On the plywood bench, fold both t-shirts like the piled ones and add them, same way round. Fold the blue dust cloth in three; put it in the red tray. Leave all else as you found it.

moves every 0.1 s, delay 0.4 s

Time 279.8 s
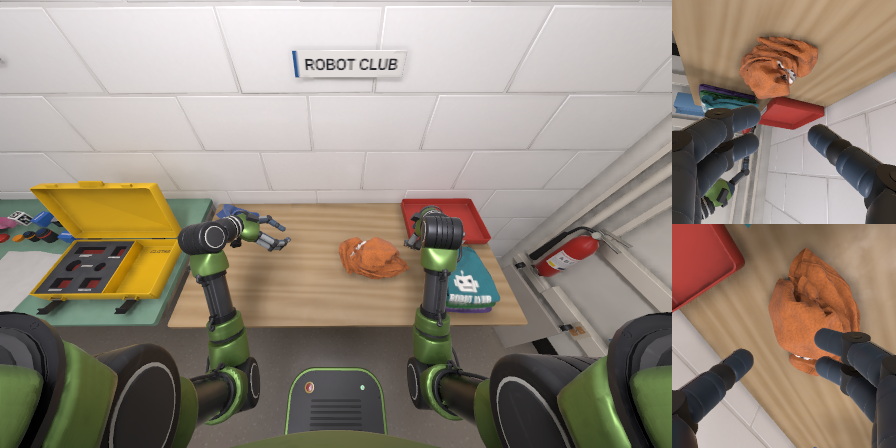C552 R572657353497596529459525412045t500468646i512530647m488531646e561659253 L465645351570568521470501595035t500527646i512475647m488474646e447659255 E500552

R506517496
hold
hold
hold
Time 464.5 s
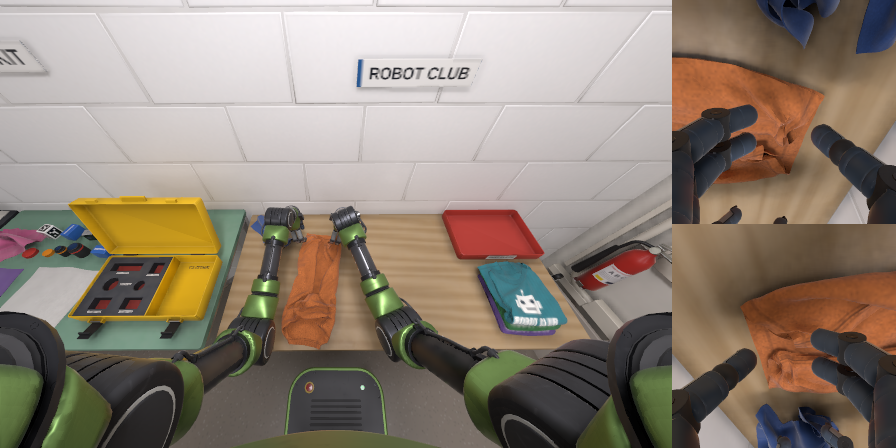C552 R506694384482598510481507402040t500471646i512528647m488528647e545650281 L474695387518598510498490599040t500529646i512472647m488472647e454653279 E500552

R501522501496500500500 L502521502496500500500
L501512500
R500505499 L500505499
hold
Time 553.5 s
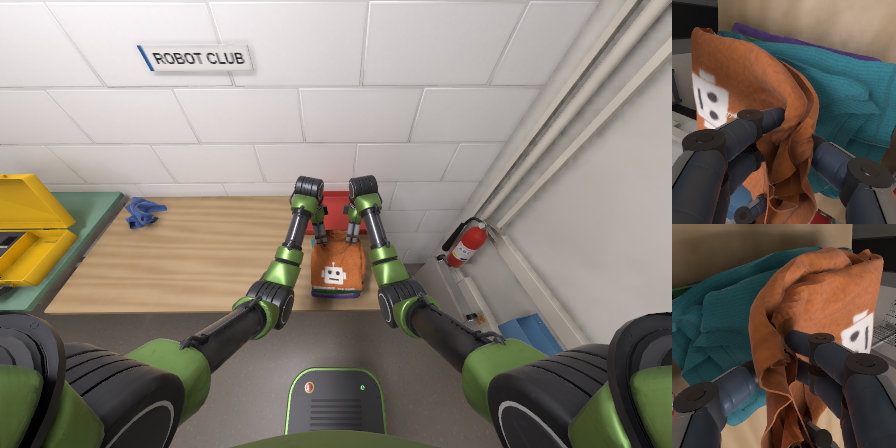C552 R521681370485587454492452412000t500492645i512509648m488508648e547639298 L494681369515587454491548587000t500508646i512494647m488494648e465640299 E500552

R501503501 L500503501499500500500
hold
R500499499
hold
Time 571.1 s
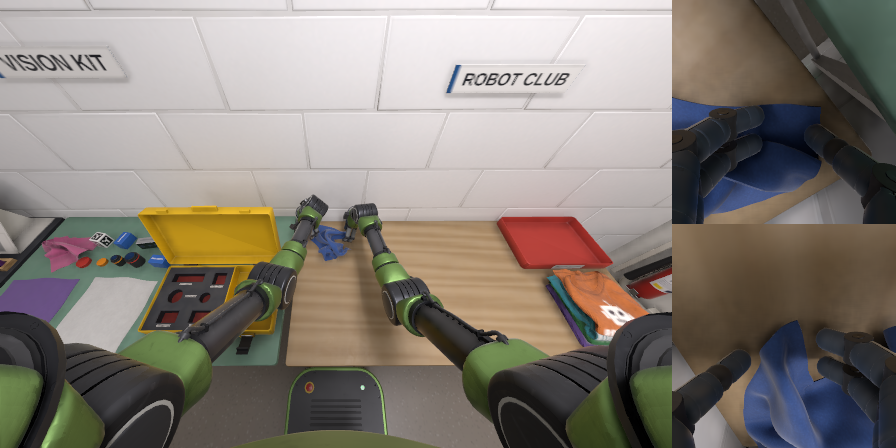C552 R520710397474597500497499400048t500467645i512532647m488532647e550641296 L476710399500600500431500572030t500524646i512477647m488477646e467635305 E500552

L500501499
L500502499
L500502499
L500502498
L499502498
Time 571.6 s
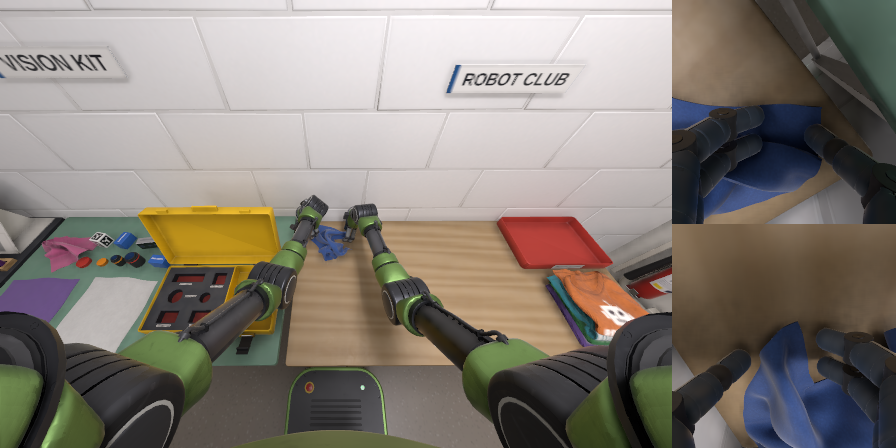C552 R520710397474597500497499400048t500467645i512532647m488532647e550641296 L476710400500600500431499572030t500524646i512477647m488477646e467635305 E500552

hold
Lm500500501
hold
L500501499
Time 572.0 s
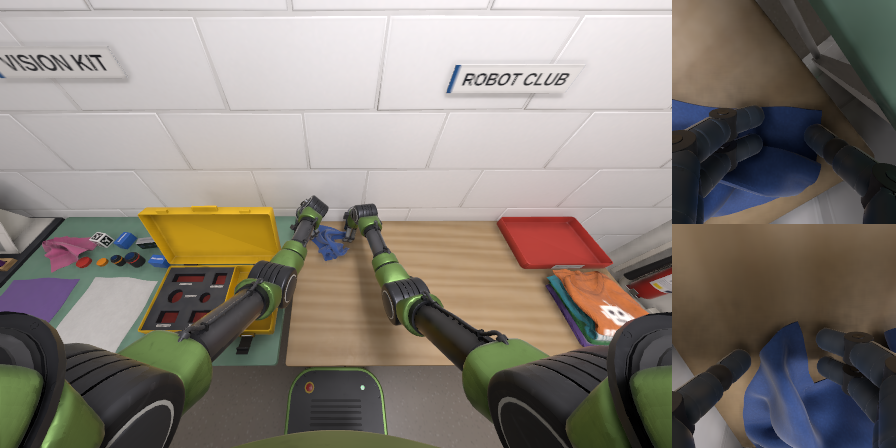C552 R520710398474597500497499400048t500467645i512532647m488532647e550641296 L476711400500600500431499572030t500524646i512477647m488477646e467634305 E500552

hold
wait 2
Lm500499501
hold
Lt500495500i500504500m500504500
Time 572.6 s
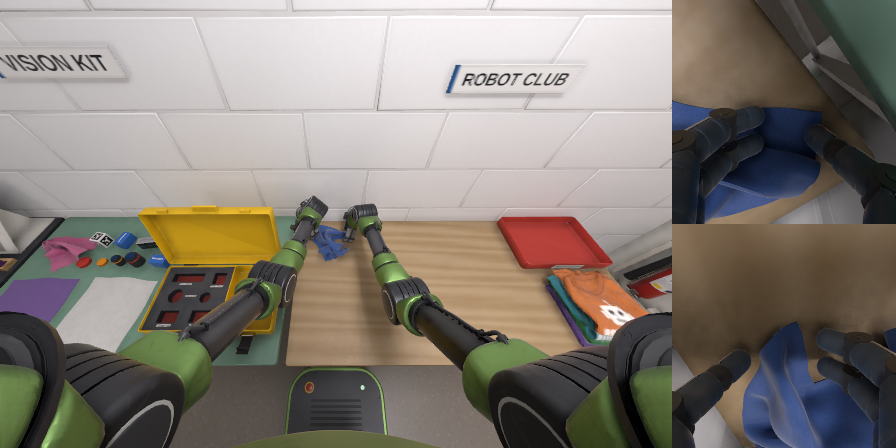C552 R520710398474597500497499400048t500467645i512532647m488532647e550641296 L476711400500600500431500572029t500524646i512477647m488477647e467634306 E500552

L500501497t500494500i500505500m500505500
L501501496t500494500i500505500m500505500
L501501496t500494500i500505500m500505500
L502502496t500494500i500505500m500505500
L501502496t500494500i500505500m500505500
L502502496t500494500i500504500m500505500
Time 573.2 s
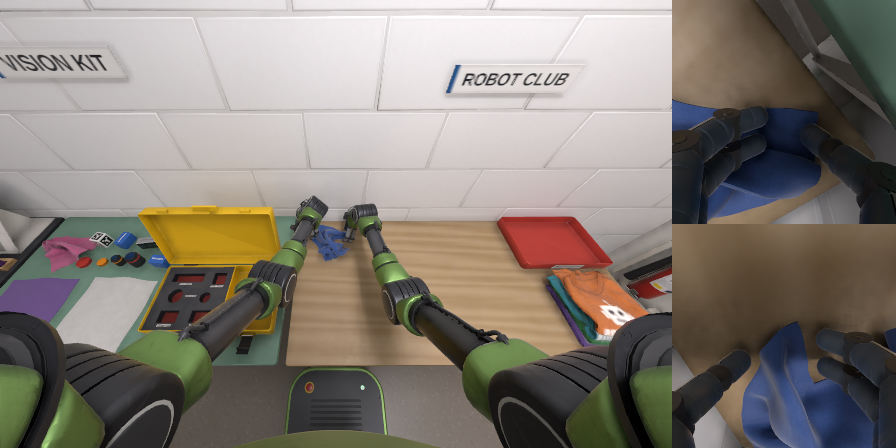C552 R520710398474597500497499400048t500467645i512532647m488532647e550641296 L477711400500600500431500572022t500519646i512481646m488481647e467634306 E500552

L501502496t500494500i500504500m500505500
L501502496t500494500i500504500m500505500
Lt500494500i500504500m500505500
Lt500494499i500504500m500505500
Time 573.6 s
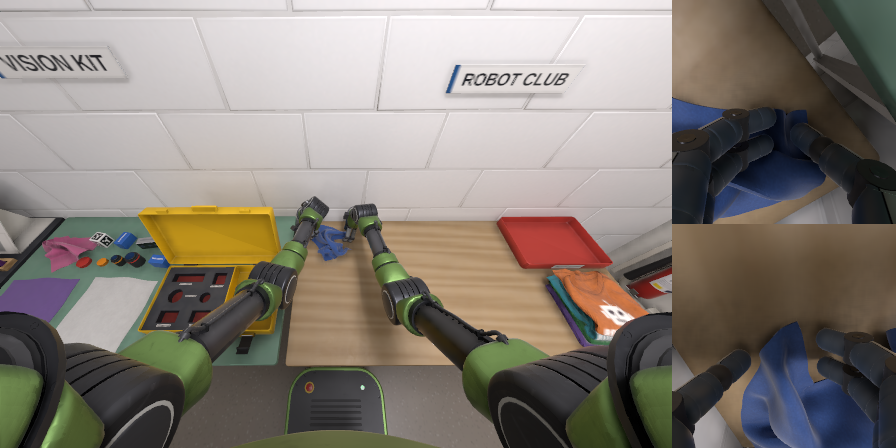C552 R520710398474597500497499400048t500467645i512532647m488532647e550641296 L477711399500600500431499572009t500513646i512486646m488486646e467635305 E500552

L500502497t500494499i500504500m500505500
Lt500499499i500505500m500501499
Li500505500m500501499
Li500506499
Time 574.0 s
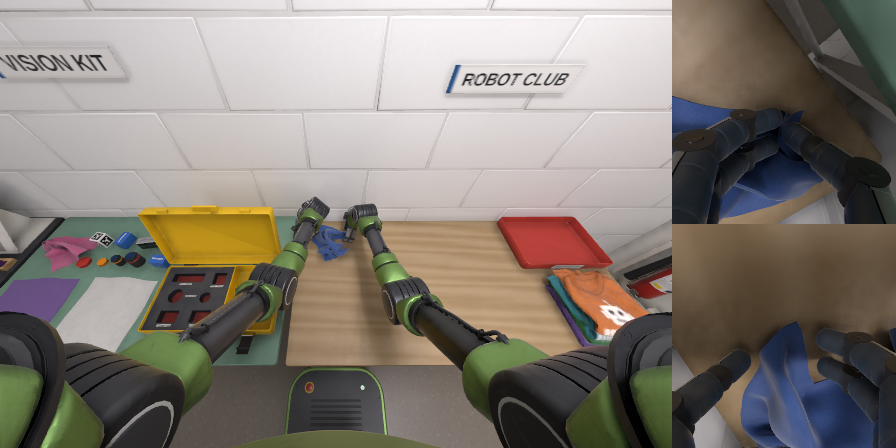C552 R520710398474597500497499400048t500467645i512532647m488532647e550641296 L478711399500600501431499572000t500507646i512491646m488490647e467635304 E500552

Lt500497499i500501499
Lt500491496i500505497m500506497
Lt500485492i500510495m500511495
L499501498t500482490i500513494m500514494
Lt500483491
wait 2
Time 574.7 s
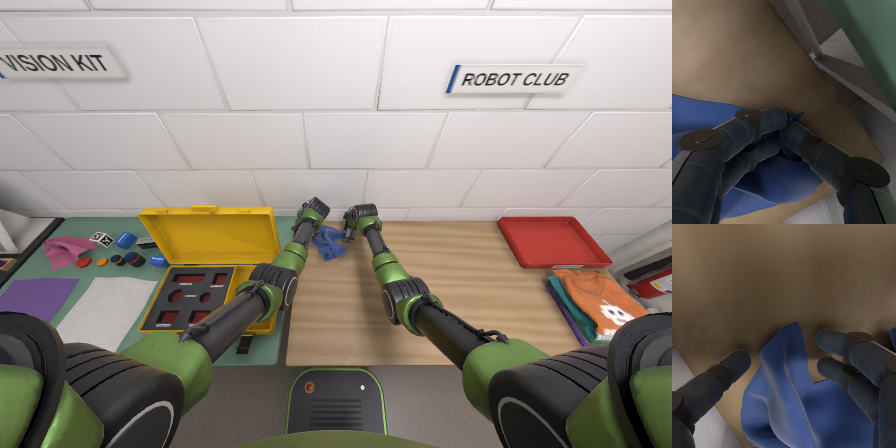C552 R520710398474597500497499400048t500467645i512532647m488532647e550641296 L478711399500600501431499572000t500506645i512494646m488491646e467635304 E500552

hold
Rt500502500i500498500m500498500 Lm500512495
Rt500505500i500495500m500495500
hold
Rt500505500i500495500m500495500
Rt500504500i500495500m500495500
Rt500504500i500495500m500495500
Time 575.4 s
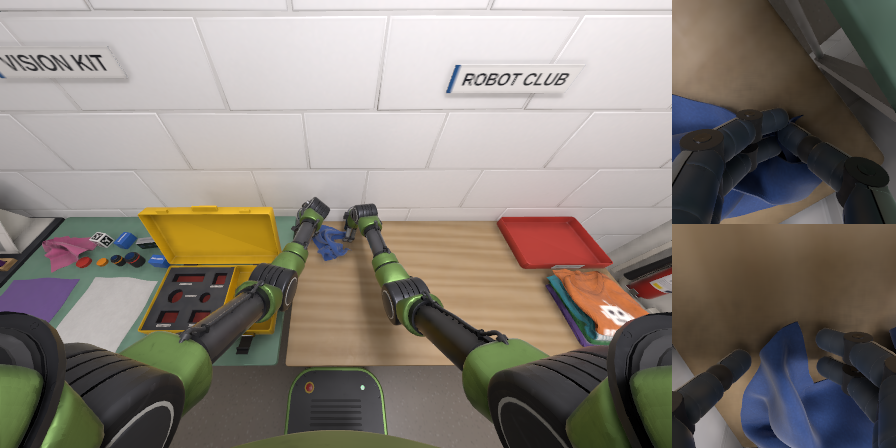C552 R520710398474597500497499400046t500467645i512531647m488531647e550641296 L478711398500600501431499572000t500504644i512494646m488492646e467635304 E500552

Rt500504500i500495500m500495500
Rt500504500i500495500m500495500
Rt500504500i500495500m500495500
Rt500504500i500495500m500495500
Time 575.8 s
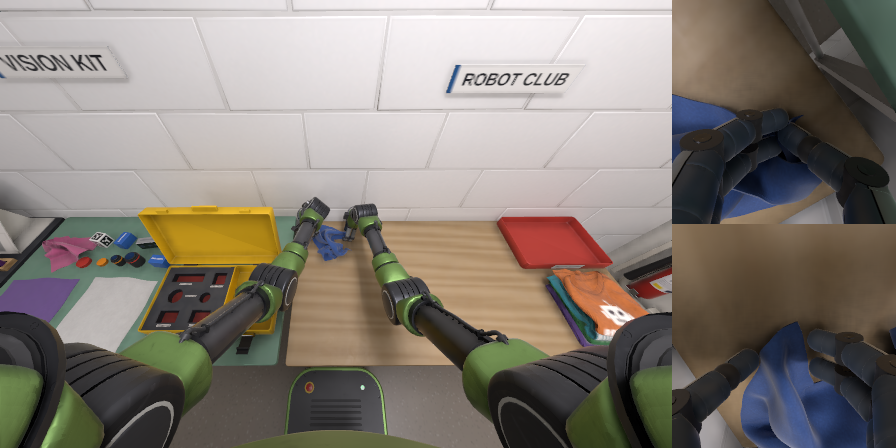C552 R520710398474597500497499400033t500474645i512524647m488524647e550641296 L478711398500600501431499572000t500504644i512494646m488492646e467635304 E500552

Rt500504500i500495500m500495500
Rt500504500i500495500m500495500
Rt500504500i500495500m500495500
Rt500504500i500495500m500495500
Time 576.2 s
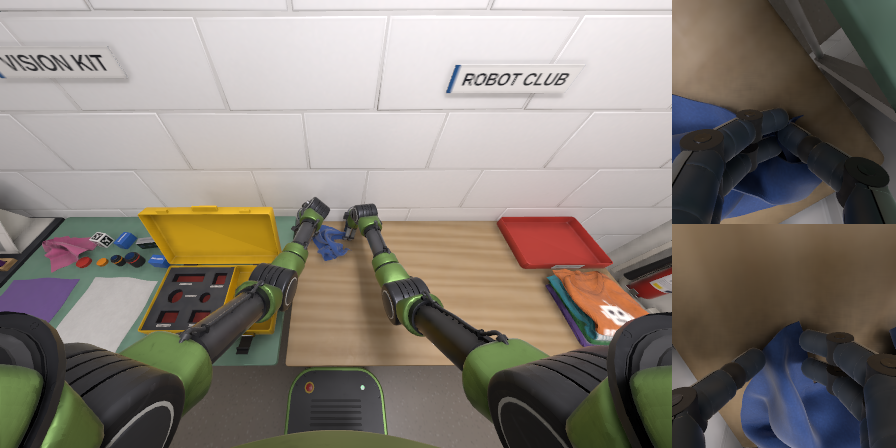C552 R520710398474597500497499400023t500479645i512518647m488519647e550641296 L478711398500600501431499572000t500504644i512494646m488492646e467635304 E500552

Rt500504500i500495500m500495500
Rt500504500i500495500m500495500
Rt500504500i500495500m500495500
Rt500504500i500495500m500495500
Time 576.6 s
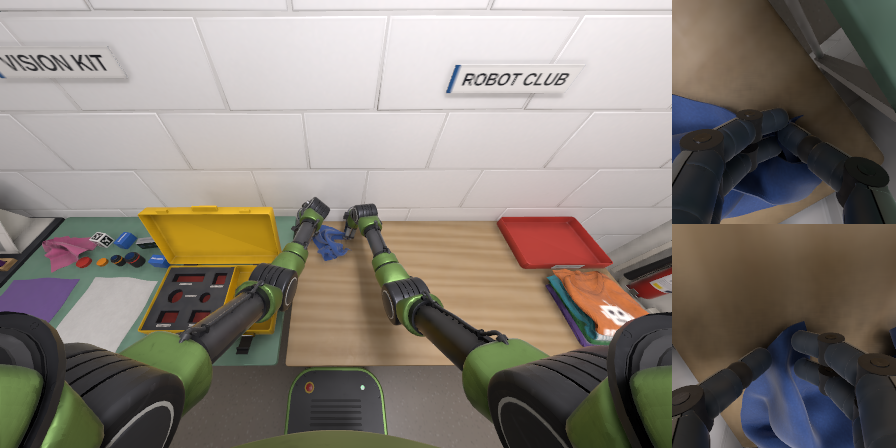C552 R520710398474597500497499400012t500483645i512513647m488513647e550641296 L478711398500600501431499572000t500504644i512494646m488492646e467635304 E500552

Rt500504500i500495500m500495500
Rt500504500i500495500m500495500
Rt500505500i500494500m500494500
Rt500506499
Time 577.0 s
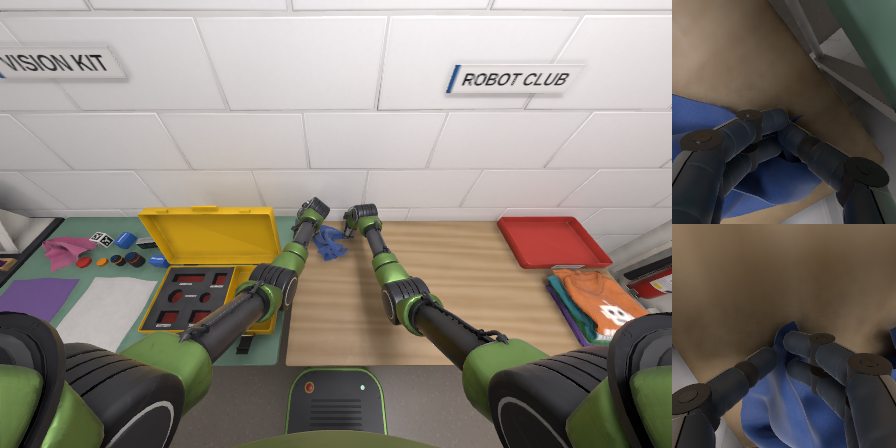C552 R520710398474597500497499400003t500488645i512508647m488508647e550641296 L478711398500600501431499572000t500504644i512494646m488492646e467635304 E500552

Rt500507497i500493497m500494497
Rt500514494i500488495m500489495
hold
Ri500488495m500489495
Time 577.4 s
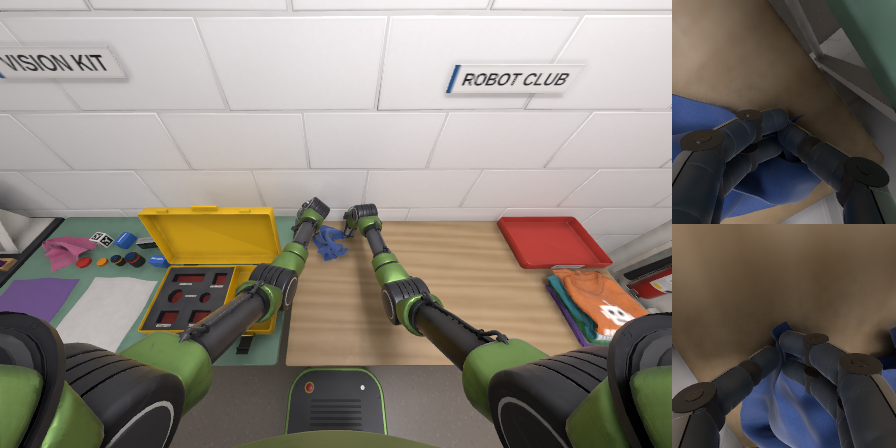C552 R520710398474597500497499400000t500489647i512505649m488505648e550641296 L478711398500600501431499572000t500504644i512494646m488492646e467635304 E500552

Rt500512495i500489495m500490496
Ri500490495
hold
hold
Rt500513495
Ri500489495m500489495
Rt500513494
Rt500514494
hold
Ri500488495
Rt500515493i500488494m500488494
hold
Ri500487494
Rm500487494
Rt500516493
hold
Ri500486493
Rt500517492m500486493
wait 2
R501492499t500518492i500485493 L500494497500501500500
R502484498m500485493 L500485497500503500500
R504474497501501499500t500518491 L502473496501505500500
R507467495502501498500t500519491 L503464495502507500500
R509462493503501497500i500484492 L505460492503509500500
R512460491504500497500m500484492 L506460489503511499500
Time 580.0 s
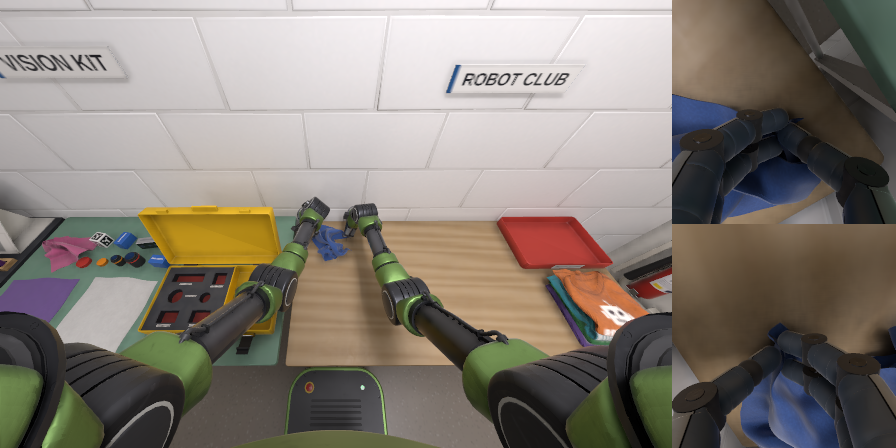C552 R520708397474597500497499400000t500489646i512504648m488504648e550642295 L478710398500600501432499573000t500504644i512494646m488493646e467636303 E500552

R514461489504500497500t500520490i500483492 L507460487504512499500
R515462488504500497500m500483492 L508461486504513499500
R516463486504501496500 L509462484505513500500
R516464485505501496500 L509463483505513500500
